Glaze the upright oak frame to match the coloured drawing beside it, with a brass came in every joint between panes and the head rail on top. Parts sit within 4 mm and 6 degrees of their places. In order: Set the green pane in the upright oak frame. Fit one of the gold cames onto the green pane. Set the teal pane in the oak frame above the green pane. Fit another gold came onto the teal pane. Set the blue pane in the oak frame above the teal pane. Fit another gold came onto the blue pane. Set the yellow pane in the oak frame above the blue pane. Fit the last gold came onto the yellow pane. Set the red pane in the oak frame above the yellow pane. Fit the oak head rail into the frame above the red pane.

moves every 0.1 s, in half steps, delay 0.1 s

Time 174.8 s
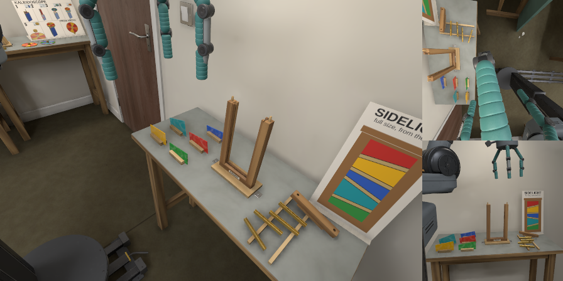C539 R482534330506600493501493400128e419457341

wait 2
R500500503 B500500499
B500500498
R499500506500498500500 B501500497
R498500507 B501500497
R499500508500498500500 B501500496
R499500508500498500500 B501500495
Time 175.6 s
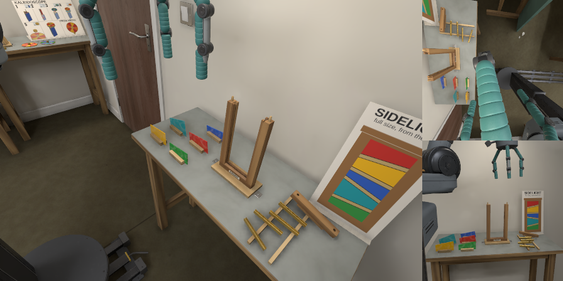C539 R482534330506600493501493400128e419457341

R499500508500498500500 B501500494
R498500511500498500500 B501500493
R498500514500496500500 B501500492
R498500514500496500500 B502500491
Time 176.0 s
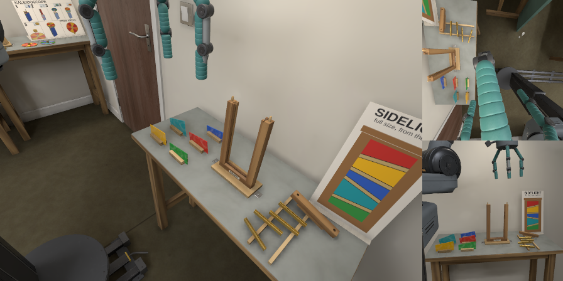C539 R482534330506600493501493400128e419456341

R498500517500496500500 B502500491
R498500517500496500500 B502500490
R498500517500496500500 B502500489
R496500518500496500500 B502500488
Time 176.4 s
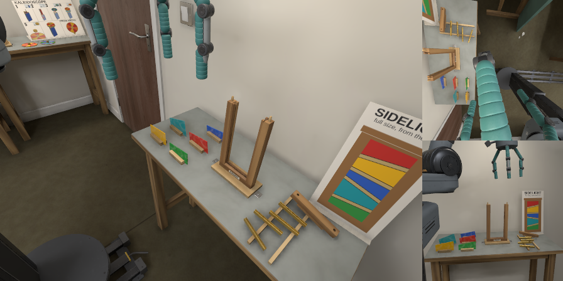C539 R482534330506600493501493400128e419456341

R497500520500494500500 B502500488
R497500522500494500500 B503500487
R495500524500494500500 B503500486
R497500525501494502500 B503501486
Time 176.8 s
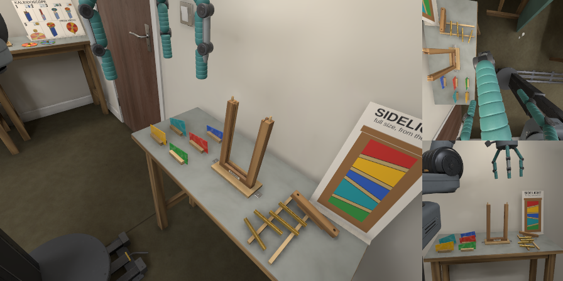C539 R482534330507600493502493400128e419456341

R497500525501494502500 B503501485
R497500525500494500500 B503500484
R497500525500494500500 B503500483
R495500526500494500500 B504500483
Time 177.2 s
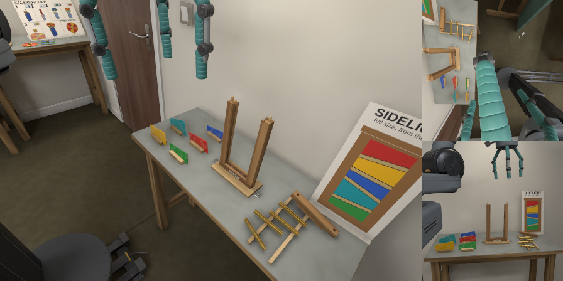C539 R482534330506600493502493400128e420455341

R493500528500494500500 B504500482
R495500529500492500500 B504501482
R496500531500492500500 B504501481
R496500531500492500500 B504501480
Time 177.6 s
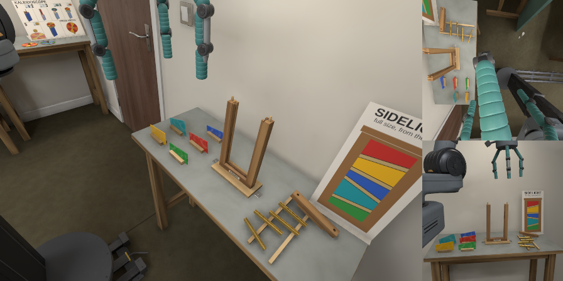C539 R482534330506600493501493400128e419455341

R496500531500492500500 B504501480
R494500532500492500500 B504500480
R494500532501492502500 B504501479
R494500532501490502500 B505502478
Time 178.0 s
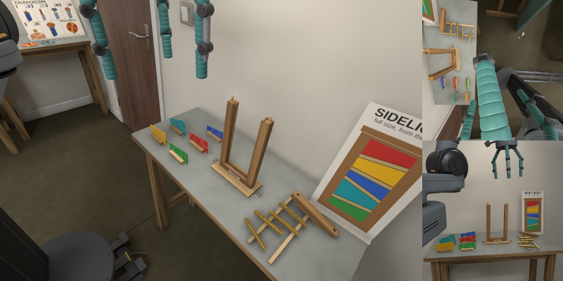C539 R482534330506600493501493400128e419454341

R494500535500490500500 B505501478
R497500535500492500500 B505501478
R495500534500492500500 B505501477
R493500533500490500500 B505502477
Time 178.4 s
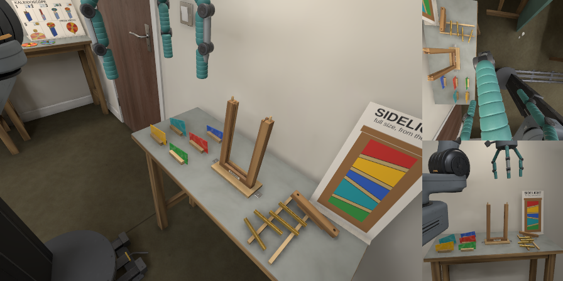C539 R483534331506600493501493400128e420454341

R494500535500490500500 B504502476
R493500538500490500500 B505501476
R495500534501490502500 B505502476
R497502532501490502500 B505502476
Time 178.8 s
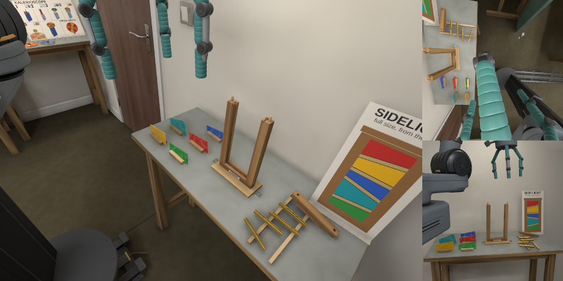C539 R482534330506600493502493400128e419454341

R496500538500490500500 B505502476
R495500536500490500500 B505503475
R493498538500490500500 B505502475
R495500536502492499500 B505502475
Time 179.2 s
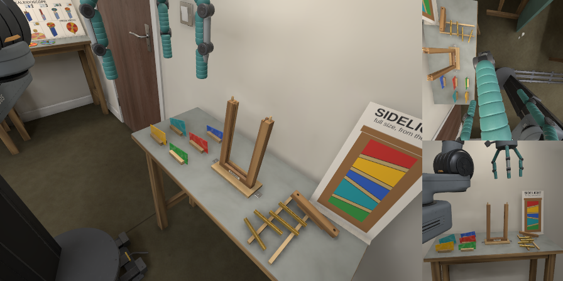C539 R482534331506600493502493400128e420453341

R495502534502492499500 B505503475
R494500535500490500500 B505503475
R495500536501490502500 B505502475
R498500537501490502500 B505502475
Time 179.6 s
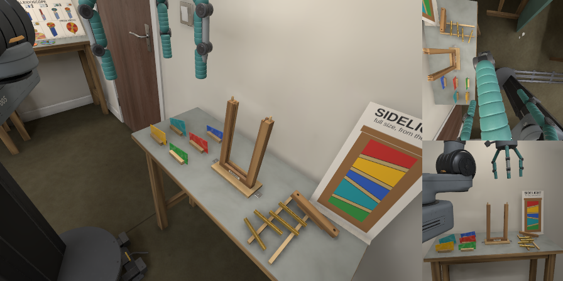C539 R482534330507600493501493400128e419453341

R498500534500490500500 B505503475
R495500534500490500500 B505504475
R495500536500490500500 B504504475
R495500536500490500500 B504503475
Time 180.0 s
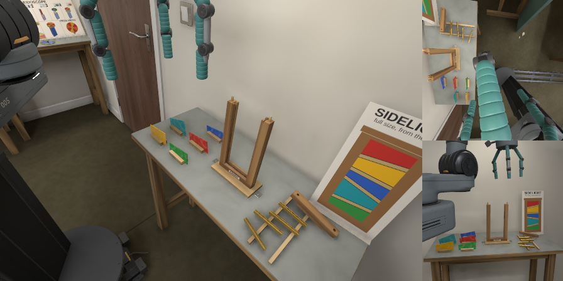C539 R482534330506600493501493400128e419453340

R495500534500490500500 B505502476
R499500531501490502500 B505503476
R498500534501490502500 B504504476
R497500535500490500500 B504504476
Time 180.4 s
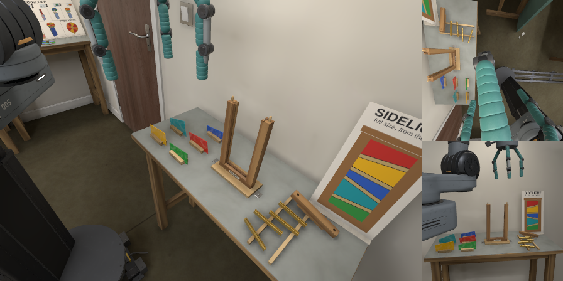C539 R483534330506600493501493400128e420453340

R495500534500490500500 B504503476
R497500530500490500500 B504503476
R499500528500490500500 B504504477
R499500531500492500500 B504504477
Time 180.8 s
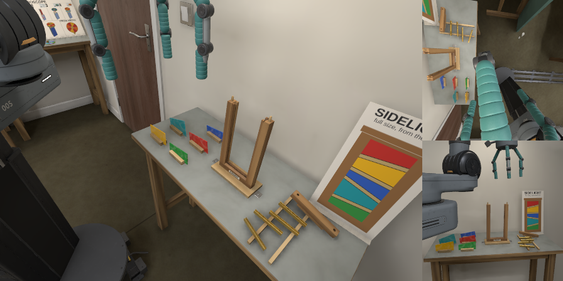C539 R482534330506600493502493400128e419453340

R498500534501492502500 B503503478
R497500530501492502500 B503503478
R498500527502490499500 B503503478
R499500528502490499500 B503503478
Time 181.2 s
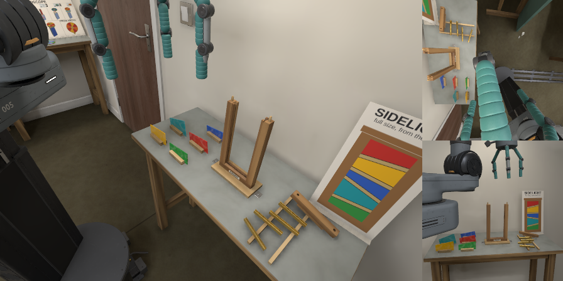C539 R482534330506600493501493400128e420453339

R499500528500492500500 B503503479
R499500528500492500500 B503504480
R499500526500492500500 B503504481
R499500526500494500500 B503503481
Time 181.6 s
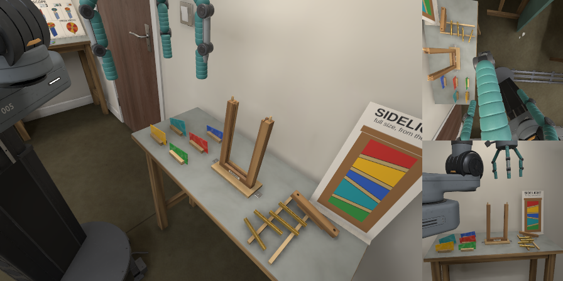C539 R482534331507600493502493400128e419453339

R499500526501494502500 B502503482
R500500523501492502500 B502503482
R500500523500492500500 B502503483
R501500522500494500500 B502503483
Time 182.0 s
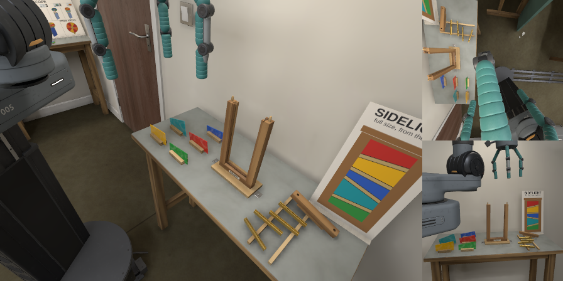C539 R482534331506600493502493400128e420453339

R498500521500494500500 B502502484
R499500518500494500500 B502502485
R499500518500494500500 B502503485
R502500519500494500500 B501503486
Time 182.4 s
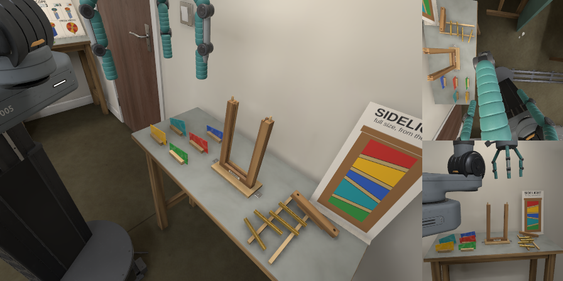C539 R482534330506600493501493400128e419453338

R502500519500494500500 B501502487
R500500517500494500500 B502502487
R500500513 B501502488
R501500514500496500500 B501502489
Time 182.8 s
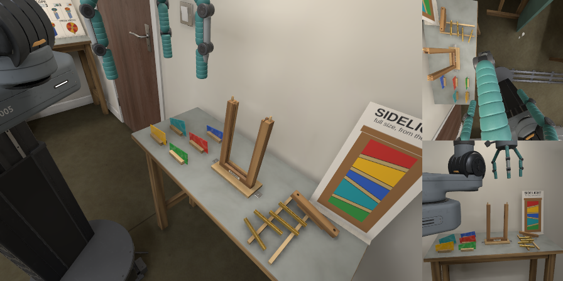C539 R482534330506600493502493400128e420453338

R499500516500496500500 B501501490
R501500512500496500500 B501502491
R500500510500496500500 B501502491
R500500510 B501501492
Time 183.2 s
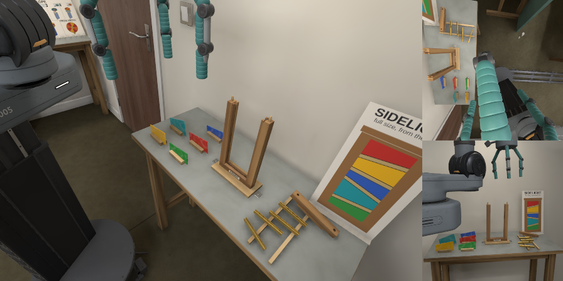C539 R482534330506600493502493400128e419453338

R500500510501498502500 B501501493
R500500507501496502500 B500501494
R500500507 B500501495
B501501496
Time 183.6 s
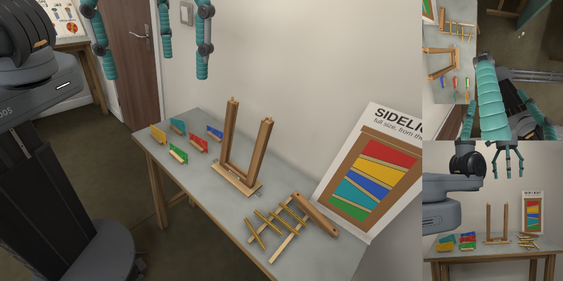C539 R482534330506600493502493400128e420453338

R501500504 B501501496
R502500503500498500500 B500500497
B500500498
hold
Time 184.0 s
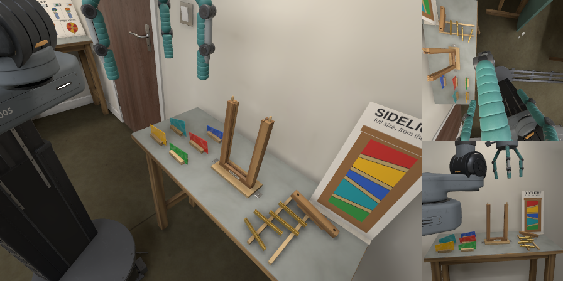C539 R483534330506600493502493400128e420453338

R498500501
hold
hold
hold
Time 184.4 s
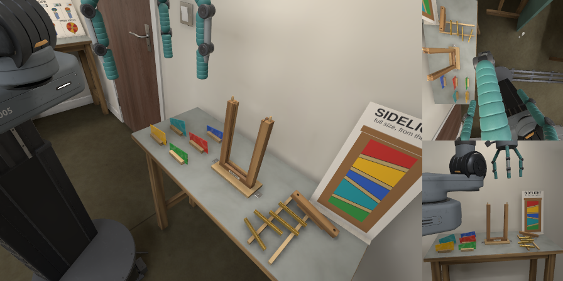C539 R483534331506600493502493400128e420453338

hold
R500508500e500508500
R500520500e500520500
R500534500e500534500
R500546500e500540500
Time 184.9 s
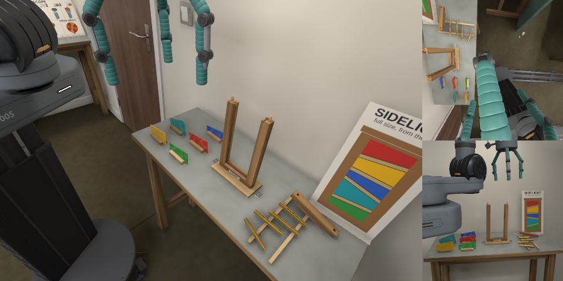C539 R482537331506600493502493400128e420455338

R500552500e500542500
R500548500e500540500
R500542500e500540500
R500538500e500540500
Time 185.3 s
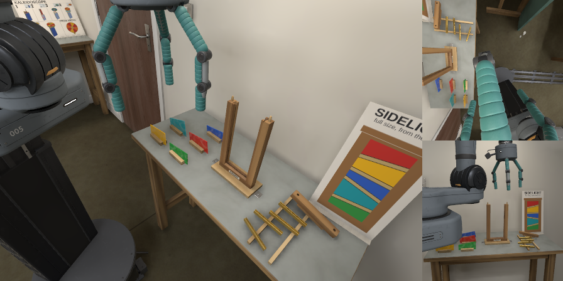C539 R482548330506600493502493400128e420464338

R500538500e500540500
R500538500e500540500
R500540500e500540500
R500536500e500540500
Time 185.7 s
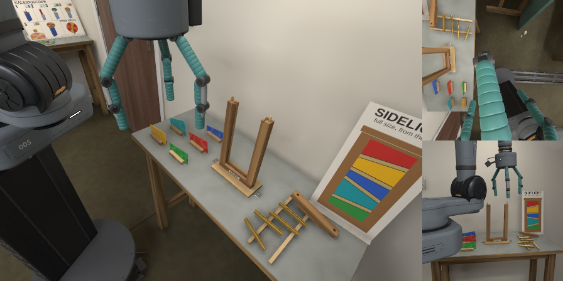C539 R482557330506600493502493400128e420473338

R500528500e497540500
Re497526500
hold
R500500500
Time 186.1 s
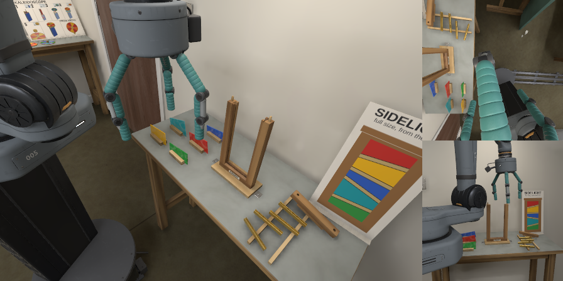C539 R483561330506600493502493400128e420481338

hold
hold
R498518517
R498534537500496500494
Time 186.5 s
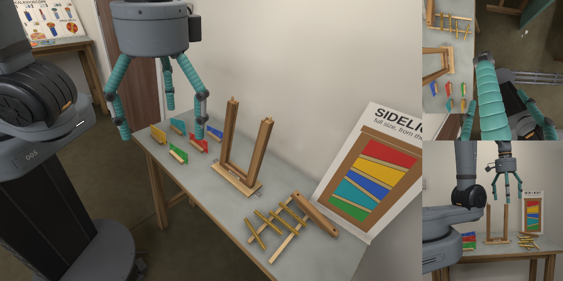C539 R483562331506600493502493400128e420480338

R498550564498482501500
R497562585500468503471
R495568599501456504500
R495568606502446506460
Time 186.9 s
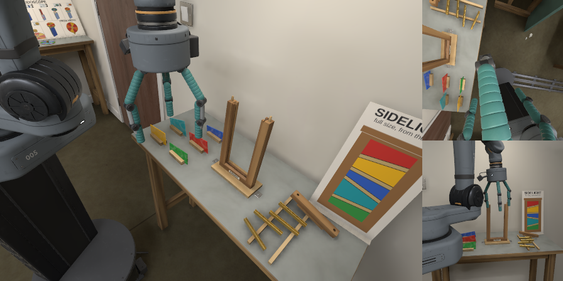C539 R482574346505600493519493402115e422480342

R495568609502436506460
R496568608504432505460
R495568606504432505460
R495572606505432504460
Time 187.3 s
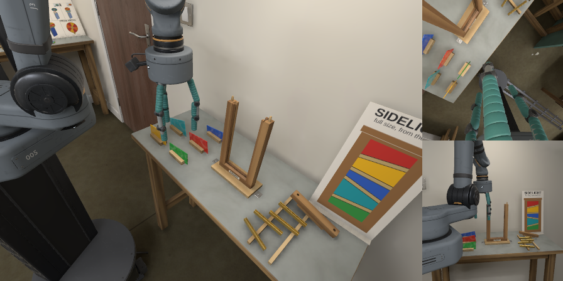C539 R481589369502600496562495422080e433481351

R496576604505436504464
R496580598505440504500
R496580588506452501500
R496576574504466499500
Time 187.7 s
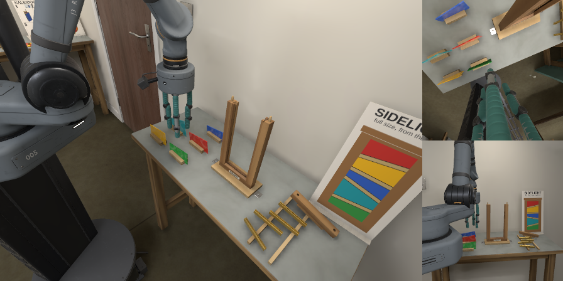C539 R480606391500600498591499458044e448486368

R495558554504482499500
R497540535503492500500
R499520516
R502506506
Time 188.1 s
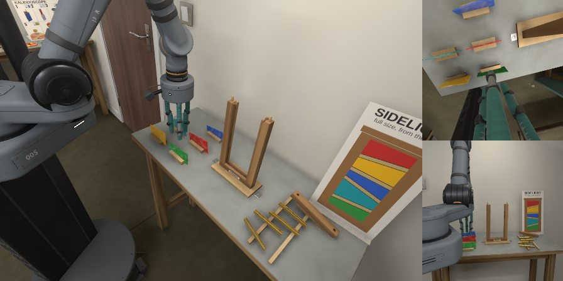C539 R479618401499600499595500470040e456493381

hold
R502500499502500499500
hold
R500500500
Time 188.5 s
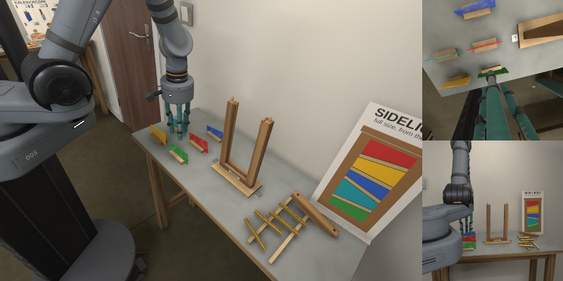C539 R479618401500600500595500470040e456493381

R500502500
R498516497
R495534494
R493548490500498500500
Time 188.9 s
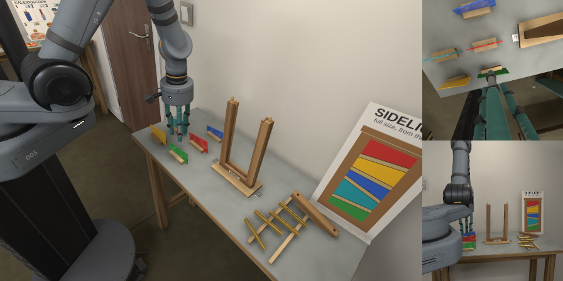C539 R478620401500600500595500470040e457494382

R493552488
R496546491
R496538495
R499532498
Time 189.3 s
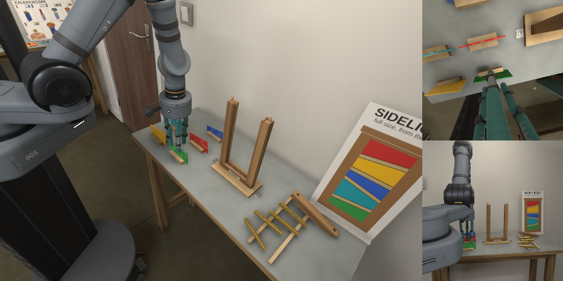C539 R477631399500600500596500471040e463500386

R500526500500500500467
R500516500
R500506500
R500502500
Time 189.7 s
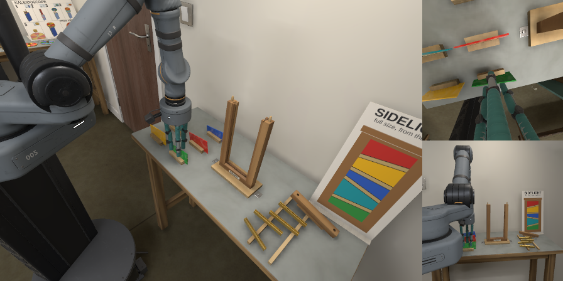C539 R477636399500600500596500471032e466505388

hold
hold
hold
hold
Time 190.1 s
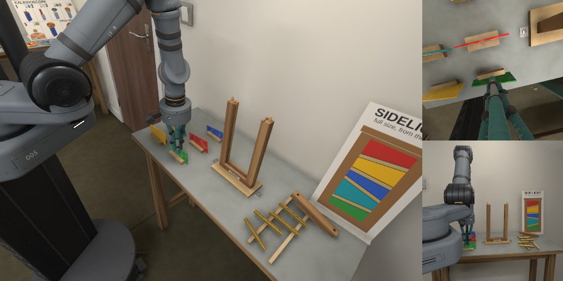C539 R477636399500600500596500471008e466505389

R502482499
R506462498500500500497
R521442492
R535430483
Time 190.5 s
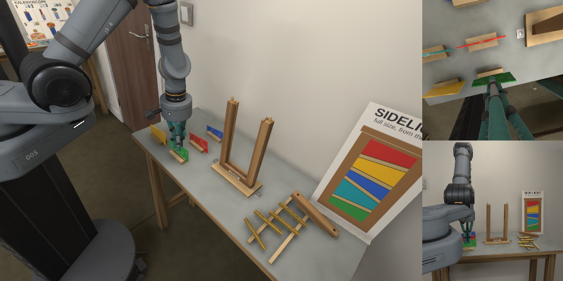C539 R478630398500600500596500471008e464502386

R549414475
R557400469
R557394467
R559396465
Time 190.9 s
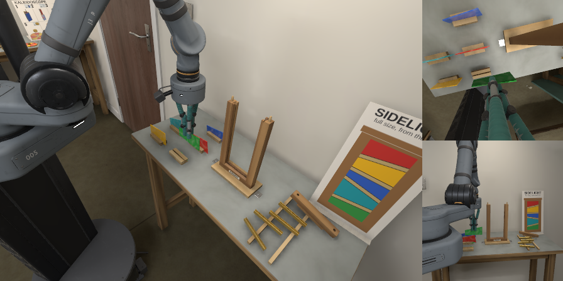C539 R489610393500600500596500471007e458492373

R561396464
R562398463
R564398462499502498500
R567400462
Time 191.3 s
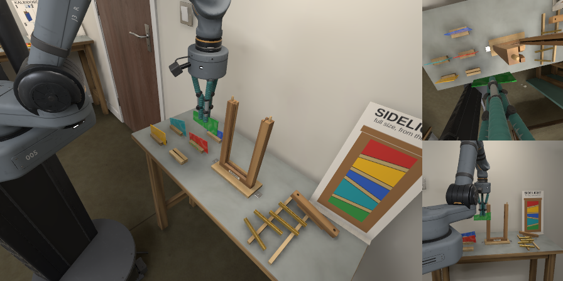C539 R502588385500600501596500470007e454488363

R569402462
R575408466
R578422474
R578440484
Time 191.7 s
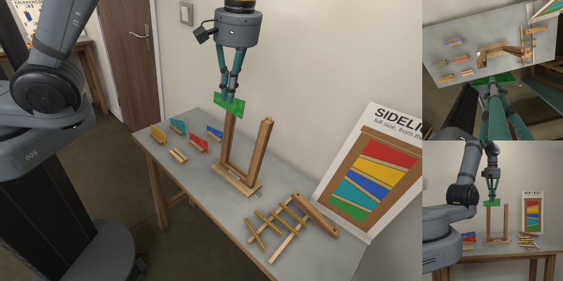C539 R518566377500600501595500469007e459490359

R566466495
R551490504
R529500505
hold
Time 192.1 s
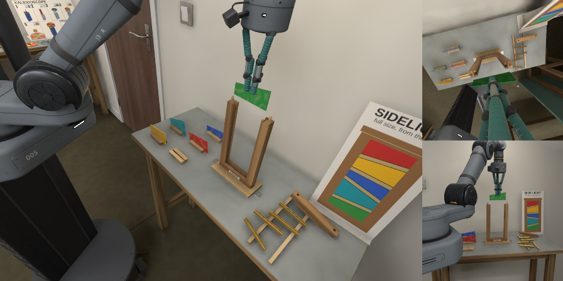C539 R530560377500600500595500469007e474501363

R503500500
hold
hold
hold
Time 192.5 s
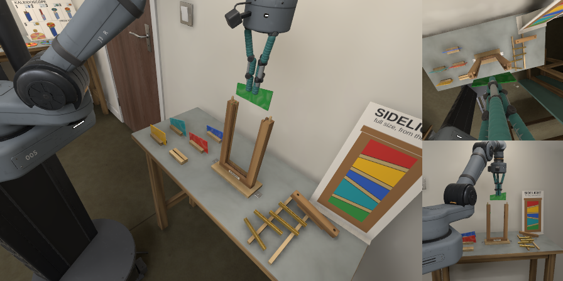C539 R531560377500600500595500469007e475502363

hold
R500512503
R502526506500498503500
R505532506
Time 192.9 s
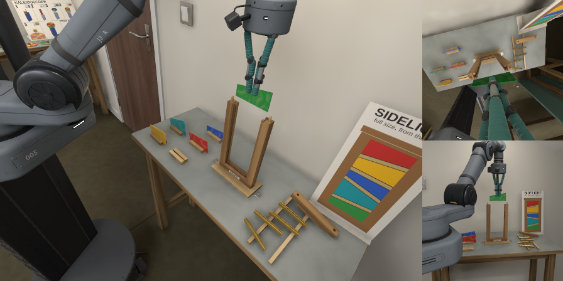C539 R531562377500600500595500470007e475502363

R505530504
R501528502500500500500e496496505
R497528500
R498540501
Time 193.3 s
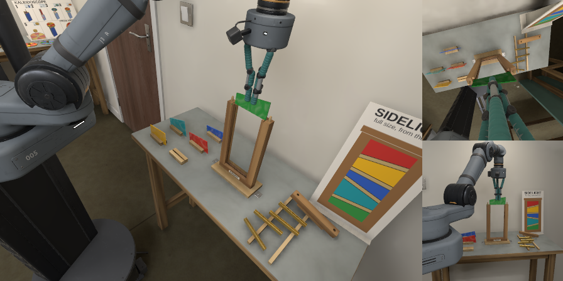C539 R531569378499600500595501470007e476503364

R502554499
R502562499
R498566501
R498566501
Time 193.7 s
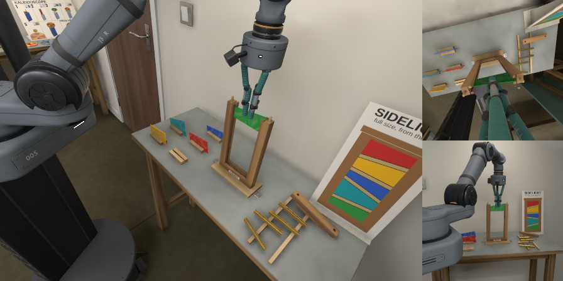C539 R531581378499600500596501470007e475502364

R499566498
R499562498503500498500
R499558498507500492500
R499550498514500485500
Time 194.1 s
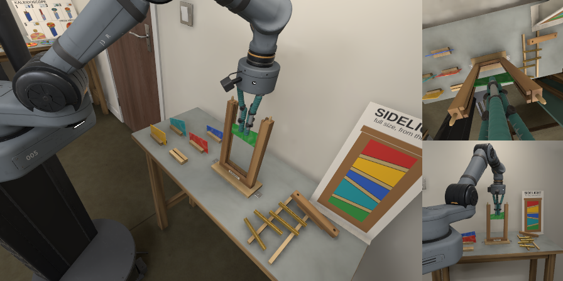C539 R531596378500600501596500471007e477504363

R498544497520500480500
R499542498523500477500
R497548500525500476500
R499548498523502477505
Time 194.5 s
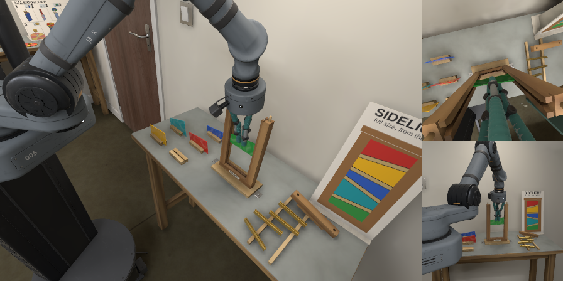C539 R530606378516598515595489471009e473500357

R499546496521502482500
R498556494514502489504
R498562494508502497490
R499568496506504501494
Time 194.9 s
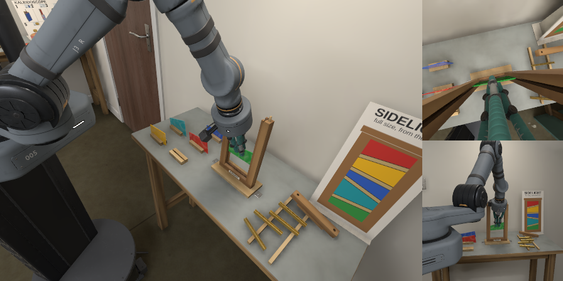C539 R530616377529592526593479469012e472502349

R499566496
R498554494504502502500
R498540494
R498530494
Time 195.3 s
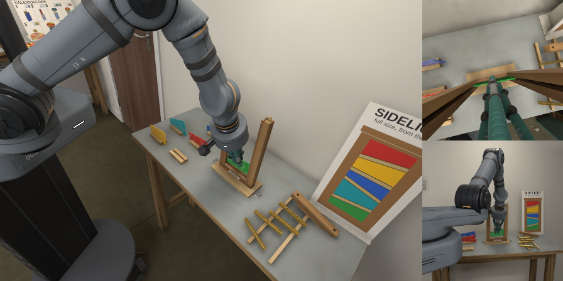C539 R530627378530592526593479469011e475511347

R498526494
R498520494
hold
hold
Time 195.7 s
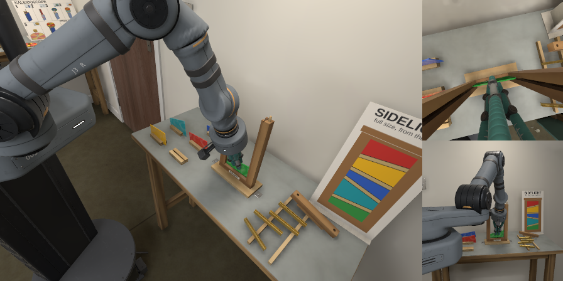C539 R530630377530592527593479469011e476514347

R498510494502502503514
hold
R499506496
hold
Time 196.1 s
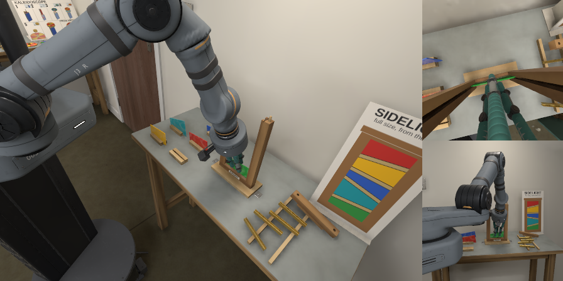C539 R530631377528592526593481468024e476515346

hold
R501498502
R499492498
R495484494
